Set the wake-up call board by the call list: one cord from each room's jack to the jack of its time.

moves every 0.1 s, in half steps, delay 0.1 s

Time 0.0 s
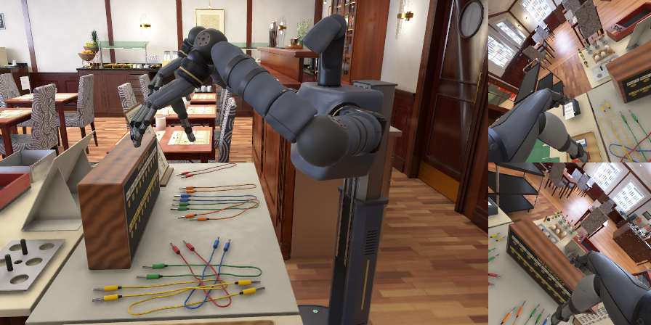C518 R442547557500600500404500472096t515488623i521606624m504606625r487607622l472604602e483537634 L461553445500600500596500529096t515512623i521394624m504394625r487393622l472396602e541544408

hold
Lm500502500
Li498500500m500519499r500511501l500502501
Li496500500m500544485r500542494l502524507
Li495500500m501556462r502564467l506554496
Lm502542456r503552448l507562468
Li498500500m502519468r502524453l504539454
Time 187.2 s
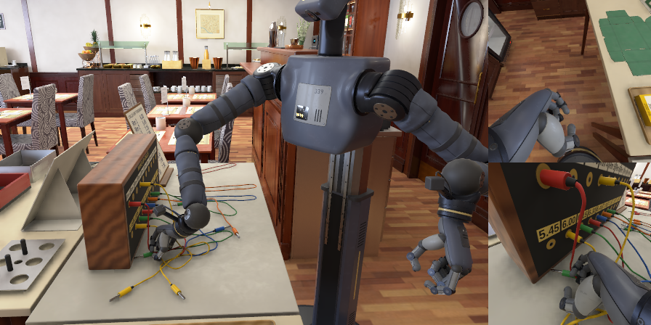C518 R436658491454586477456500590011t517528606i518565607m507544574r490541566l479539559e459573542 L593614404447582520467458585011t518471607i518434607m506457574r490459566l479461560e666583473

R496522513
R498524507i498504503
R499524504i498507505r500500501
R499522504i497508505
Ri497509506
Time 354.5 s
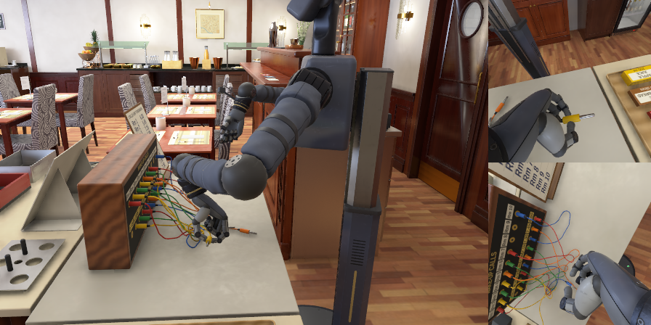C518 R482590591463541417487587548011t517529606i517566608m506543574r490541566l479539559e560561673 L482633467481586453406470483003t518467607i518443608m507455562r490457555l478458550e506568424

L504504518498534513500
L505504517500534514500
L507506518501536513500
L508506517501536513500
L508506517503534514500
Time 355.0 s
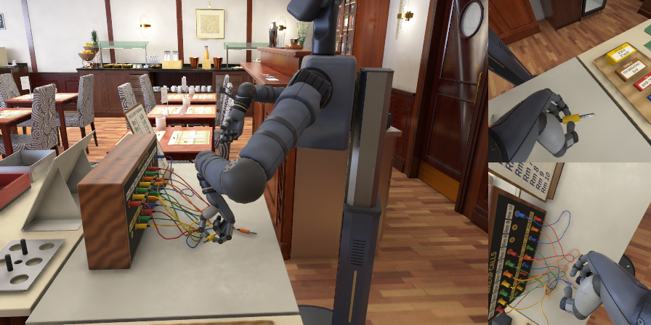C518 R482590591463541417487587548011t517529606i517566608m506543574r490541566l479539559e560561673 L482634473456582463410458515003t518467607i518443608m507455562r490457555l478458550e505571426

L508506517504534513500
L510506519504534513500
L508506517504534513500
L508506517506534511500
L507504516507534510500
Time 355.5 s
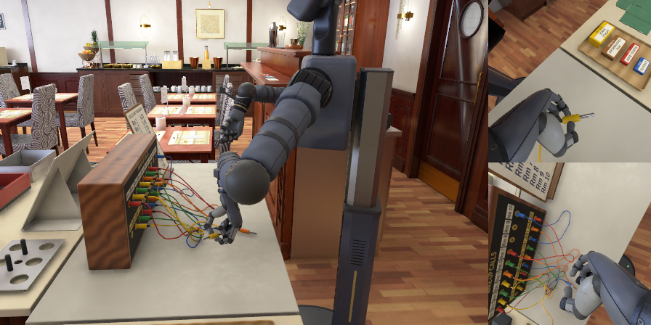C518 R482590591463541417487587548011t517529606i517566608m506543574r490541566l479539559e560561673 L483636479437576484426447541003t518467606i518443608m507455562r490457555l478458550e507571425

L505504517508536511500
L503506517508536511500
L501506516508534511500
L500506517510534510500
L500506517510536507500
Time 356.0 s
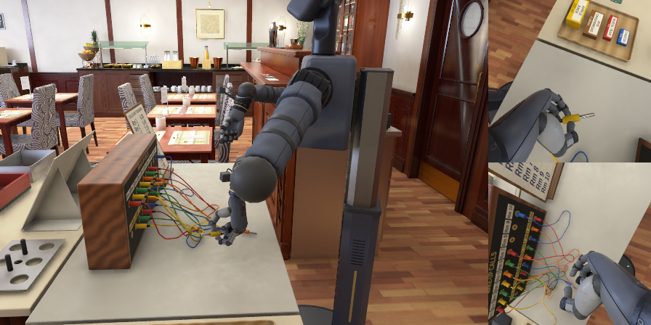C518 R482590591463541417487587548011t517529606i517566608m506543574r490541566l479539559e560561673 L484637484429569510447437556003t518467606i518443608m507455562r490457555l478458550e510568422

L497506514510536507500
L494504514513534507500
L490506515514534506500
L483506514511534506500t501490495i502510495
L469506511513536504500t501488494i502511493
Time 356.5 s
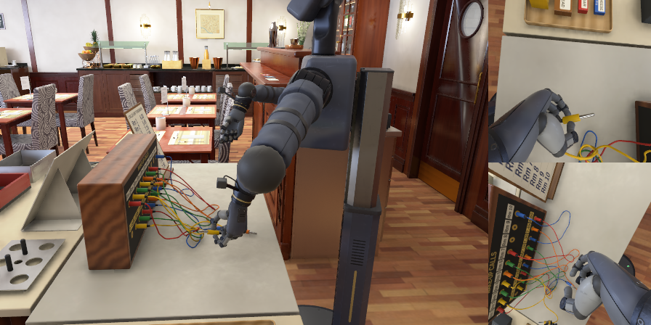C518 R482590591463541417487587548011t517529606i517566608m506543574r490541566l479539559e560561673 L482638490433561544474427563003t518467606i518443608m507455562r490457555l478458550e514561417

L453506509514534503500t501486493i503513492
L426506505511528503500t501485492i503515491
L404506502508524503500t501483490i503516490
L394506500506516500500t502481489i504517489
L395508504503510500500
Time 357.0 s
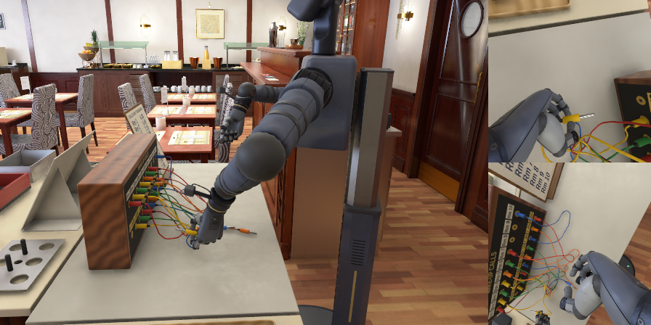C518 R482590591463541417487587548011t517529606i517566608m506543574r490541566l479539559e560561673 L463640493447553566494420560002t519466606i519443608m507455562r490457555l478458550e513554415

L405508509503506500500
L421508510
L440508511
L459506509t501484491i503515491
L480502505t501485492i503514492
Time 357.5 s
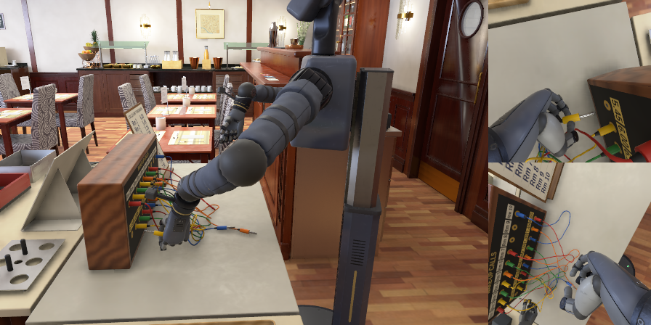C518 R482590591463541417487587548011t517529606i517566608m506543574r490541566l479539559e560561673 L442642495449552569496419558002t519466606i519443607m507455562r490457555l478458550e505559420

L496500501t500490495i502510495
L500500500t500492496i502508496r499500500
hold
Li501509495
hold
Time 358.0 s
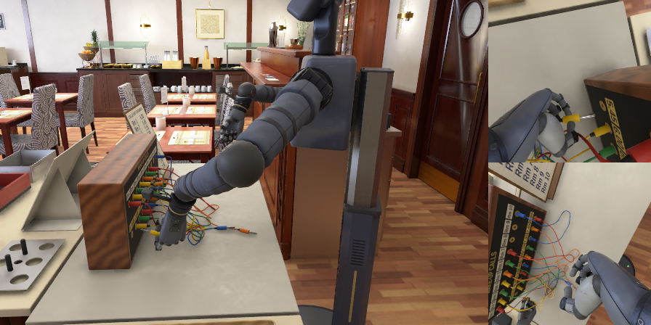C518 R482590591463541417487587548011t517529606i517566608m506543574r490541566l479539559e560561673 L440642496449552568496419558003t519466606i520443608m507455562r490457555l478458550e503560422

hold
hold
L500502500502502493500e474472505
L499504499502500484500e452446514
L493502498500500483500t500489495i502510495e446442522
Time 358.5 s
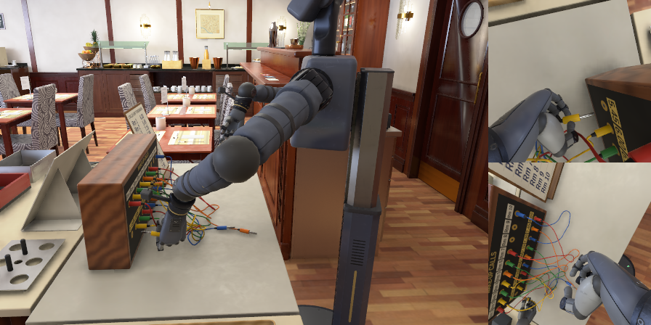C518 R482590591463541417487587548011t517529606i517566608m506543574r490541566l479539559e560561673 L440643496451554569493419558003t519466606i518443608m507455562r490457555l478458550e501558422

L496504499502500482500t500490495e446440528
L496502496500498483500i502509495e449440530
L496500493i502510495e470458518
Li502509495
Lt500491496
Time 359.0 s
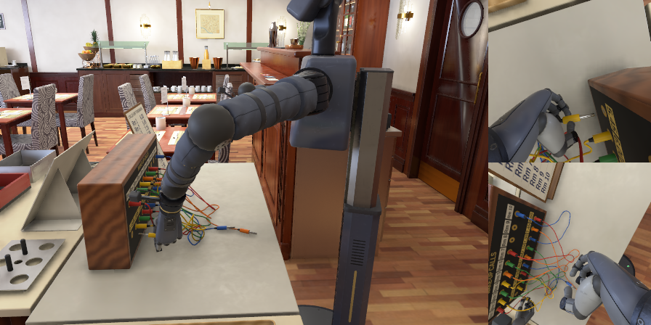C518 R482590591463541417487587548011t517529606i517566608m506543574r490541566l479539559e560561673 L439644495458559569482420557003t518466606i519443608m507455562r490457555l478458550e489543428

hold
hold
hold
hold
hold
L493502498e490488507
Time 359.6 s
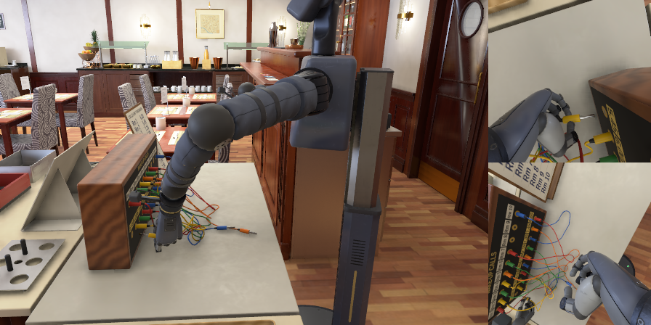C518 R482590591463541417487587548011t517529606i517566608m506543574r490541566l479539559e560561673 L439644495458559569482420557003t518466607i520443608m507455562r490457555l478458550e488543428

L486504494e480478517
L483500497e477480522
L483498500e480480520
L486498500e481480518
L487498498e481484521
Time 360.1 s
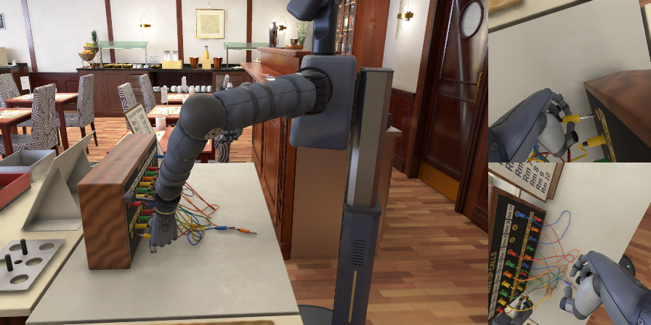C518 R482590591463541417487587548011t517529606i517566608m506543574r490541566l479539559e560561673 L435644494458559569482420557003t518466607i520443608m507455562r490457555l478458550e484539432

L486494500e484484518
L490494501e484482515
L491492503e488484514
L490490504e491484511
Lt500490495i501510495e494490508
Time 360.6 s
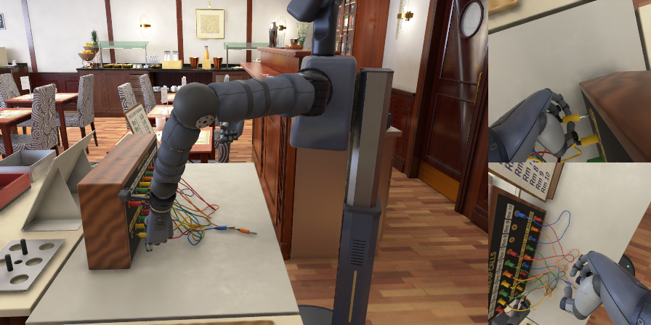C518 R482590591463541417487587548011t517529606i517566608m506543574r490541566l479539559e560561673 L432643494458559569482420558003t518466607i520443608m507455562r490457555l478458550e480534437

Lt500488494i501512494
L500498500t501486492i502513492
Lt500490495i501510495
Li502509495
L500500500
L493500501
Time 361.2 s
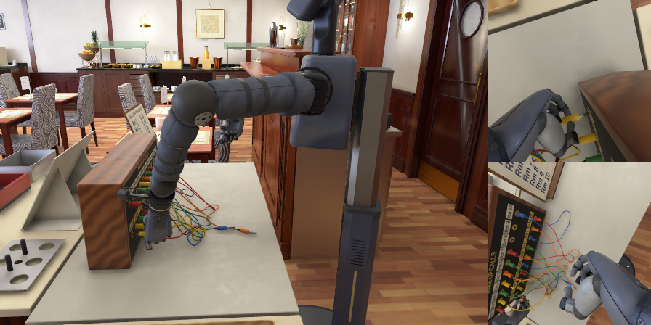C518 R482590591463541417487587548011t517529606i517566608m506543574r490541566l479539559e560561673 L431642494458559569482420557002t518466606i518443608m507455562r490457555l478458550e479533438

L486500500
Lt501490495i502510495
Lt502488494i502512493
L496500501t502486493i502514492
Lt502487494i501513493
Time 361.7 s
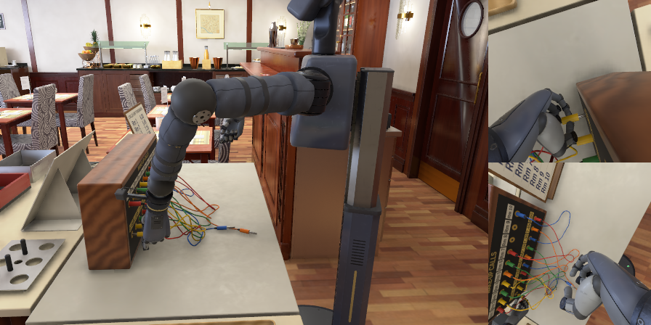C518 R482590591463541417487587548011t517529606i517566608m506543574r490541566l479539559e560561673 L430642494458559569482420558002t517466606i520443608m507455562r490457555l478458550e478532439

Lt501489495i500511494
Lt501492496i501509495
Lt501492496
hold
hold
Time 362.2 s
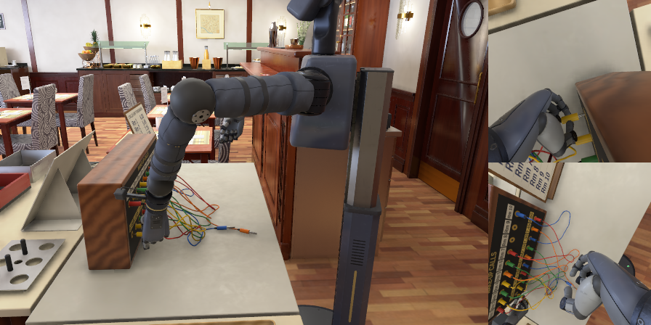C518 R482590591463541417487587548011t517529606i517566608m506543574r490541566l479539559e560561673 L429642494458559569482420557000t517465606i519444608m507455562r490457555l478458550e478532440

L506494500
L508490500e512506483
L506496497499498501500t501490496i502510495e509504489
L502502493t501489494i503513492e501496499
L497506494t501486493i503514491e497500503
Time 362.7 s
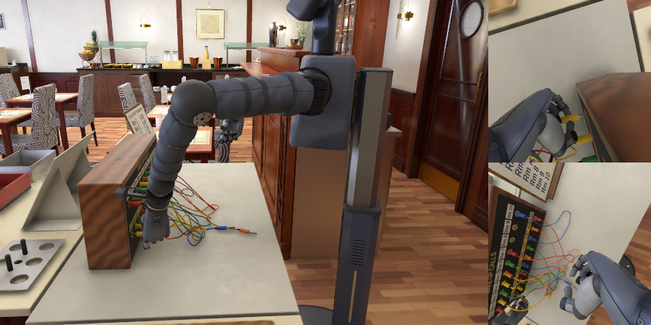C518 R482590591463541417487587548011t517529606i517566608m506543574r490541566l479539559e560561673 L430641494457559568482420558002t517465606i518443609m507455562r490457555l478458550e479532438

L494510497t502484491i503516490e494504508
L493510501t503485492i503515491e493504510
L490508504t503488494i502512493e493504510
L487504507t503486494i502514492e490498515
L484500510t503485493i502515491
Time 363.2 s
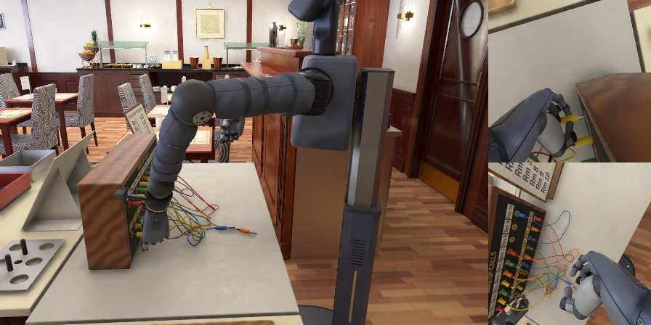C518 R482590591463541417487587548011t517529606i517566608m506543574r490541566l479539559e560561673 L429643494457559568482420558001t516465605i520444608m507455562r490457555l478458551e478533440

L483496511t504483491i502517489
L481492510501500501500t504481490i503518488
L483492508
hold
hold
L487490507
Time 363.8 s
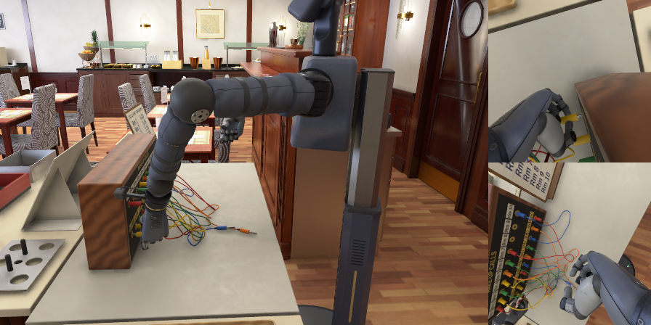C518 R482590591463541417487587548011t517529606i517566608m506543574r490541566l479539559e559561673 L429642495456559568482421558001t516464605i519443608m507455562r490457555l478458551e477532441

L489486508
L487490504
L484496501
L483500500499500504500
L480506503
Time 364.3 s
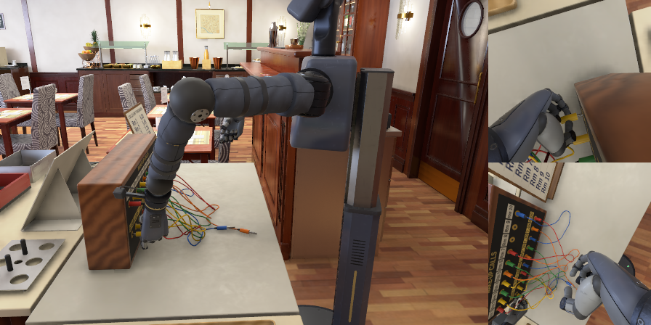C518 R482590591463541417487587548011t517529606i517566608m506543574r490541566l479539559e560561673 L428641494457559568481420558000t516463605i519442608m507455562r490457555l478458551e477531441

L479508507
L477506511
L474502514
L473498515
L473494515
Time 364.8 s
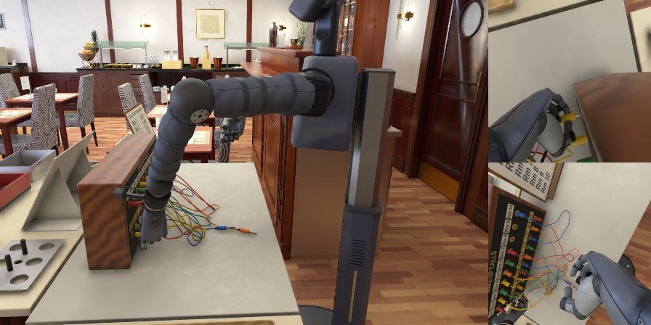C518 R483590591463541417487586548011t517529606i517566608m506543574r490541566l479539559e560561673 L427643495455559567482421558000t514463603i519442608m507455562r490457555l478458551e476532442

L472490514
L473490512
hold
L473492515501502504500
L474492514
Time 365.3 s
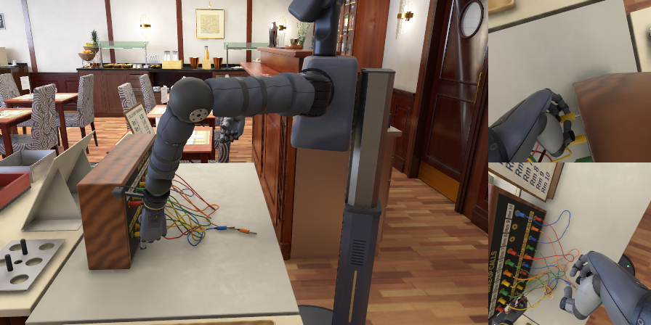C518 R483590591463541417487586548011t517529606i517566608m506543574r490541566l479539559e559561673 L427642495456560567481421559000t514462603i519442608m507454562r489457555l478458551e476532443

hold
hold
L474494514507492510500e506514489
Re501500499 L476494512511482517500e522536471
L476494512512480519500e527542465
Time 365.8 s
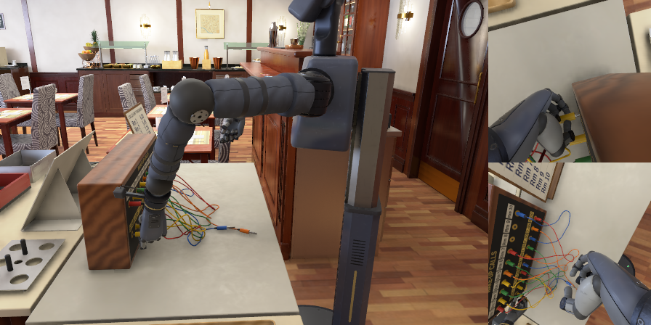C518 R483590591463541417487586548011t517529606i517566608m506543574r490541566l479539559e560561673 L427642495452558566482420557000t514462603i518442609m507454561r489457555l478458551e477533441

L476494512512478519500
L474492514512476519500
L473492512511478517500
L469488511507486513500
L464484512
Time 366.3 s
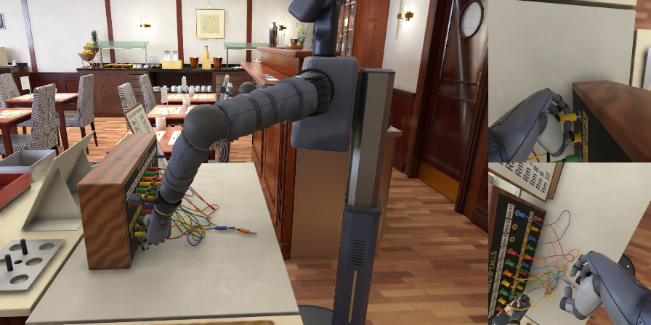C518 R483590591463541417487586548011t517529606i517566608m506543574r490541566l479539559e560562673 L426641495434544560483413546000t513463604i518442609m507454560r489457555l478458550e485545432

L460486508501498504500
L458490505
L455496505
L457500508
L463500514
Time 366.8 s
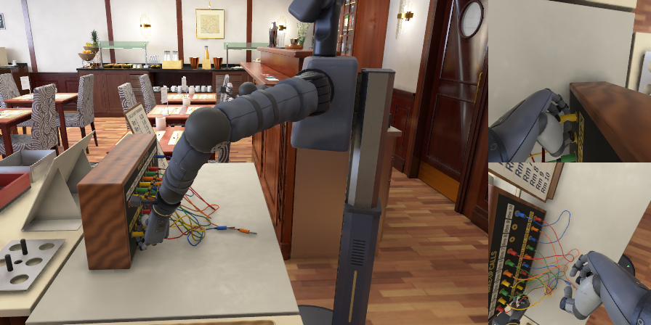C518 R483590591463541417487587548011t517529606i517566608m506543574r490541566l479539559e560562673 L424641494430541559484411543000t513463604i518441609m507454560r489457555l478458550e485546432

L460498516
L457494519
L453490521
L453490515
L453490512
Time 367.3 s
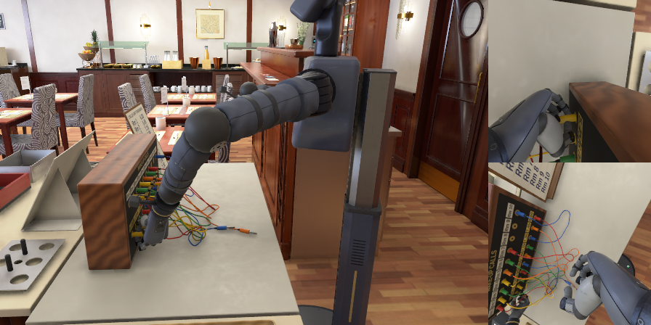C518 R483589590463541417486586549011t517529606i517566608m506543574r490541566l479539559e559562673 L424642494430542559484411544000t513463604i518442609m507454560r489457555l478458550e484546433

R491504506 L466490514
L479490515
R493504501 L480492514
L481492515
R497502503
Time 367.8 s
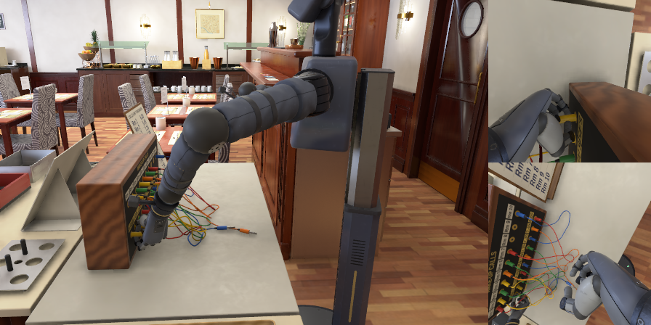C518 R482590591463541417487586548011t517529606i517566608m506543574r490541566l479539559e560562673 L423641494430541559484411543000t513463604i518442609m507454560r489457555l478458550e485546432

hold
R496498504 Lt506484492r500500501
R499484504500498500500 Lt506489495i503514491m500502504r500501502l500501501
R500464506500496500500 Lt505500500i501502496m500501506r500502506l501502505
R503446506499494499500e494474506 Lt504507501i500494498m500502510r501503507l501503507
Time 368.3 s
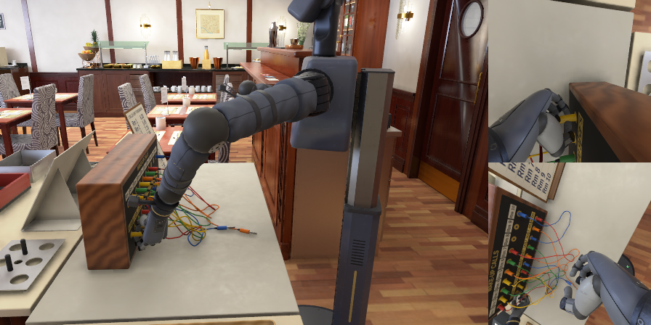C518 R483587591464541416486586548011t517529606i517566608m506543574r490541566l479539559e559561674 L423641494430541559484411543000t514463605i518441609m507455561r490458556l478458551e485545432

R504430507499494499500e490466507 L483492514t503508501i499493498r500501509l501502504
R504416510500494500500e487464507 L494488506500496503500t501509502i499495498m499501510r500500508l500500502
R503406509500492500500e480466505 L510484496499494501500t500504501i499497499m499500508l500500502
R504400507499490499500e475464502 L534478486496488499500m499500507r500500505
R510398507499490499500 L561468482493480496500m500500505r500499504
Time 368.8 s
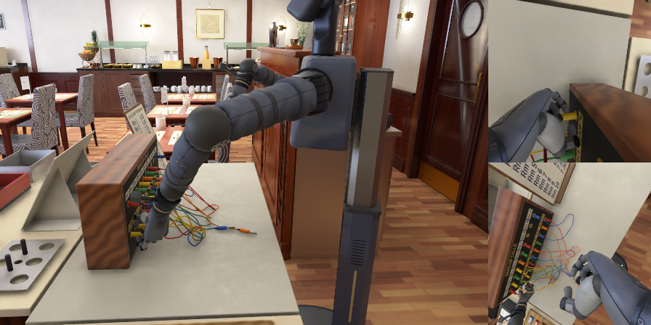C518 R485564593469541414484587547011t517529606i517566608m506543574r490541566l479539559e556552675 L425638493428542556483412544013t517472606i517432608m506456572r490460566l478460557e487544430

R514398506500492500500 L584458488492476491500i500502500m500500502r500500502l501500501
R514402503499492501500 L598460500495474483500r500500499l501500501
R508414503499492501500 L599464518499474476500i500502500m500500499r500500498
R504428504500492500500 L594470531502476473500r500500498
R501446504 L586474537505476473500i500501500
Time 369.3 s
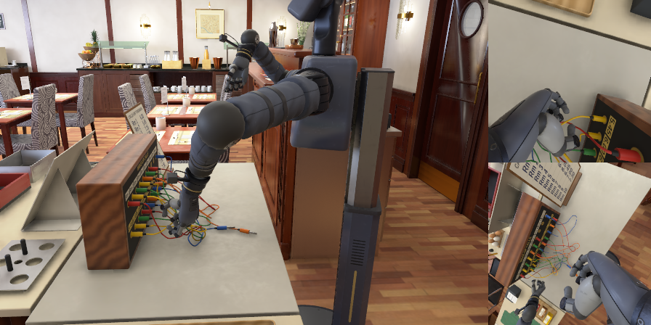C518 R488540594475541412480587546011t517529606i517566608m506543574r490541566l479539559e548543675 L447629492425553538463417542012t517472606i517433607m506457575r490460568l479461559e493541424

R503462503500496500500 L577478539506474475500r500500499
R504480501 L565482540505472476500
L552486539503470477500
R499500501 L539492537500468480500
L528494537499468482500
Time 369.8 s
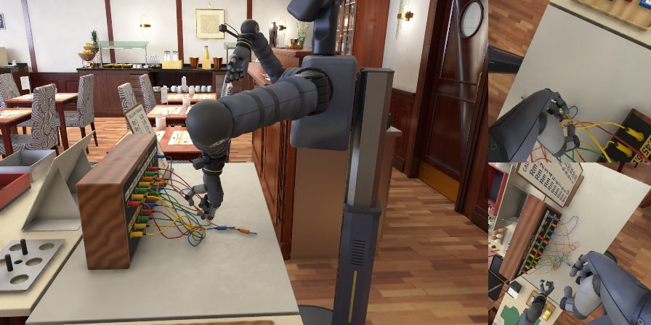C518 R489531595478541412479587545011t517529606i517566608m506543574r490541566l479539559e544539674 L467624501431569522436428526012t517472606i517434608m506457574r490460566l479461559e487541429

L521496536496468482500e457500550
L517500534495468483500
L514502534495468483500
L512502533493468482500
L511504531493468484500
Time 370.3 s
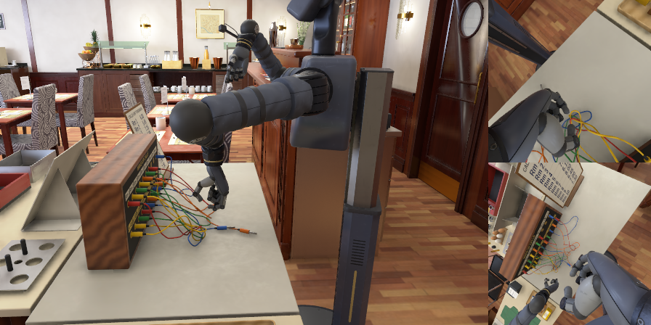C518 R489531595478541411479587545011t517529606i517566608m506543574r490541566l479539559e544539674 L474624511442581496418442503012t517472606i517434608m506457574r490460566l479461559e476543443

L511508531493468484500
L514510531493468484500
L514512531493468484500
L514512531493468482500
L515514530493468482500
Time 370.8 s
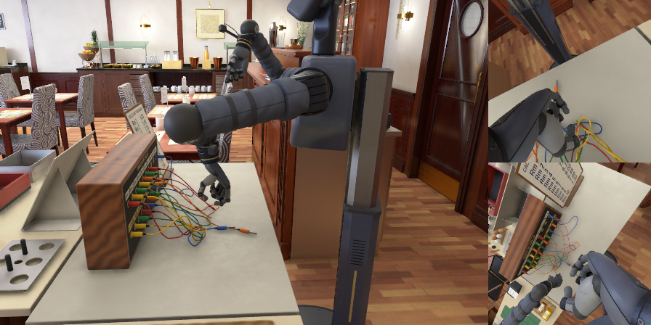C518 R489531595478541411479587545011t517529606i517566608m506543574r490541566l479539559e544539674 L478627519460588475413455480012t517472606i517434608m506457574r490460566l479461559e470547455

L512516530495468483500
L514518528495468483500
L515518530495470483500
L517520529493470482500e497520528
L517522529495468480500
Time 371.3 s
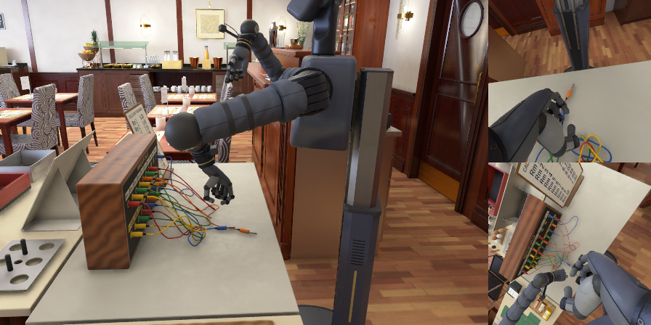C518 R489531595478541411479587545011t517529606i517566608m506543574r490541566l479539559e544539674 L483632527486591461416468456012t517472606i517434608m506457574r490460566l479461559e469554464

L517524529496468482500
L515524527497470480500
L515524527497470480500
L518526524500468480500
L517528523502468482500
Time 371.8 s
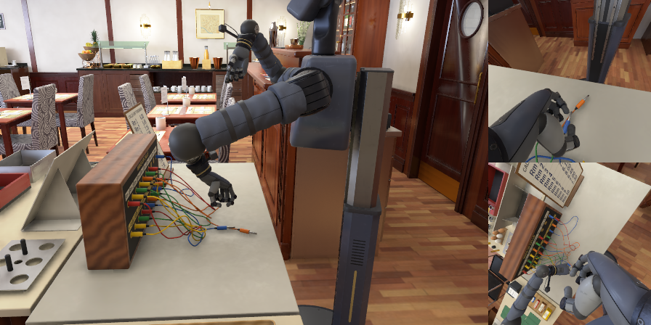C518 R489531595478541411479587545011t517529606i517566608m506543574r490541566l479539559e544539674 L489638535517589457428481433012t517472606i517434608m506457574r490460566l479461559e470562469

L515532519504470482500
L517534517504470482500
L514534512506472486500
L511532506507476490500e516522482
L510526502507480493500
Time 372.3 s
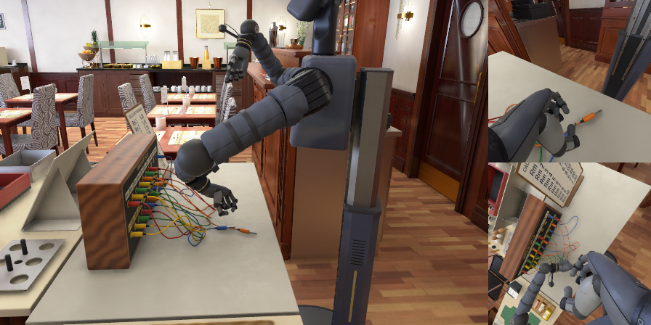C518 R489531595478541411479587545011t517529606i517566608m506543574r490541566l479539559e544539674 L494647540541586469448495415012t517472606i517434608m506457574r490460566l479461559e475572467

L506520500506486494500
L503510500
L501502499500498500500
hold
hold
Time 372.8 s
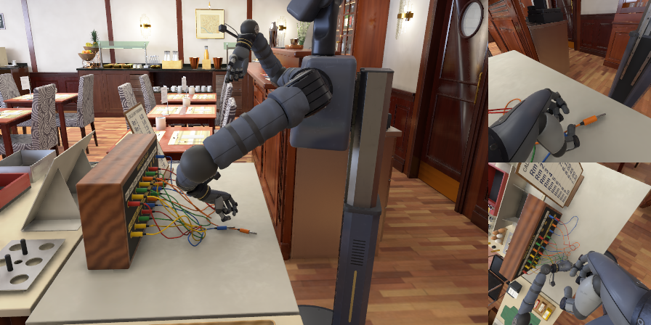C518 R489531595478541411479587545011t517529606i517566608m506543574r490541566l479539559e544539674 L495651540547585475455499411012t517472606i517434608m506457574r490460566l479461559e477575464

L514504495501498501500
L528508489503498500500
L536512485503498500500
L534514483501496501500
L533518485
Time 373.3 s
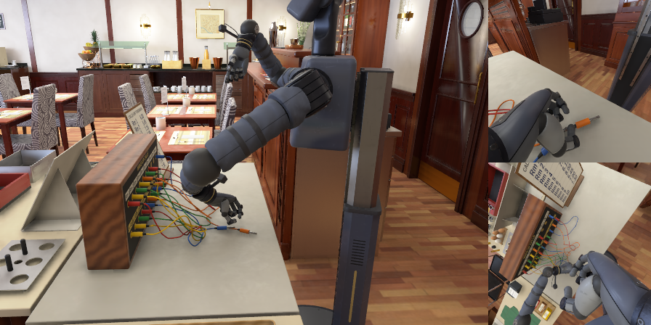C518 R489531595478541411479587545011t517529606i517566608m506543574r490541566l479539559e544539674 L501653538547586477457500410012t517472606i517434608m506457574r490460566l479461559e479576461

L527522488503498500500
L516526493
L506528497
L500524500e500506511
L500520500
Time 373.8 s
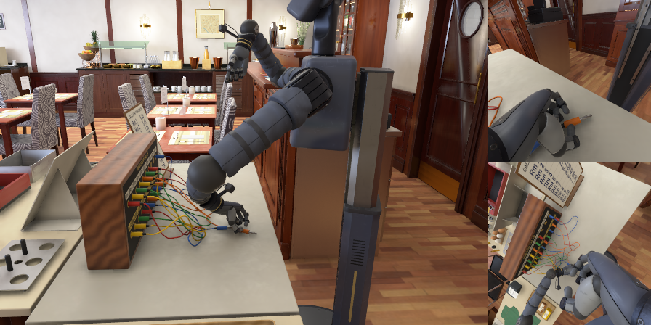C518 R489531595478541411479587545011t517529606i517566608m506543574r490541566l479539559e544539674 L506659535547586479458501409012t517472606i517434608m506457574r490460566l479461559e482579458

L499516501
L500512500
hold
L500506497
Lt500499500
